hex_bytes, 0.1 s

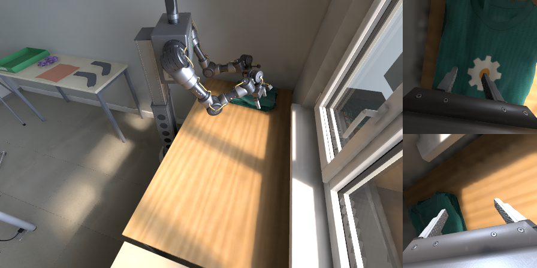R 382 787 988, 39 92 0, -48 21 -85, 108. L 374 861 1308, 29 95 -9, -34 2 -94, 56. Base. Camera 963, -3 75 66, 100 3 0

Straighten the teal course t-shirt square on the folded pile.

80080080080080080005883B7C37D98007EF800308800800800
